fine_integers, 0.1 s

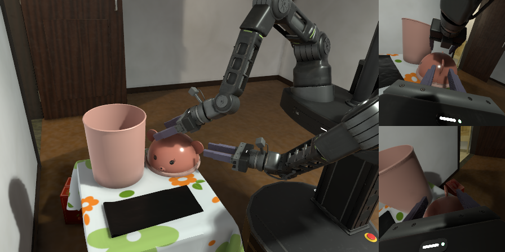R 649 -215 721, 62 -54 -57, -66 -76 0, 86. L 517 -100 684, 70 -71 -6, -71 -70 0, 38. Camera 936 642 1225, -37 -80 -47, -92 39 6
64908,-21485,72103,23640,-8836,12469,8559,51689,-9960,68384,18190,-7590,17072,3774

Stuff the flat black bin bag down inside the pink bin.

64687,-18327,73468,24558,-7458,12794,8559,51139,-9401,68449,18076,-7519,17144,3774
